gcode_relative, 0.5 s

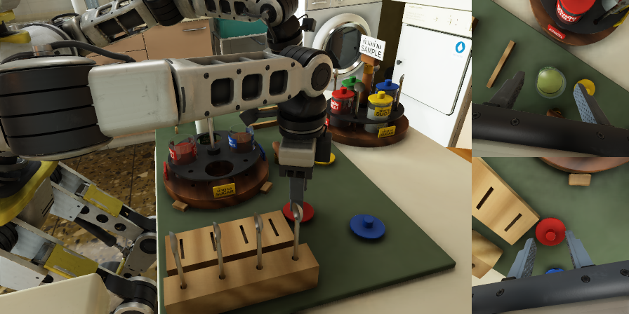R 561 -223 60, 0 0 -100, 33 94 0, 46. L 614 32 123, 24 14 -96, 50 -87 0, 76. Base. Camera 464 -627 400, -1 85 -53, 100 -5 -8

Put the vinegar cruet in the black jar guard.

T2 G91 G1 X1.2 Y-2.6 Z-31.0
